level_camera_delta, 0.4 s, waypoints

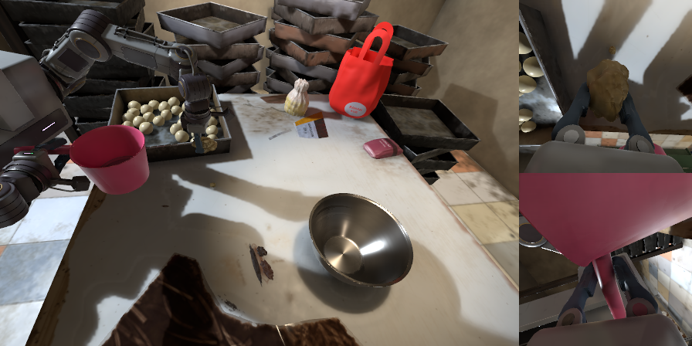R -416 382 401, -7 17 98, 3 99 -17, 16. L -135 460 546, 0 100 0, -3 0 -100, 32. Base. Camera 638, 6 72 69, 100 -9 0

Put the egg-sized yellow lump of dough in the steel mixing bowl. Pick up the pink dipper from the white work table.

R500500500500500499485 L500500500500500500499
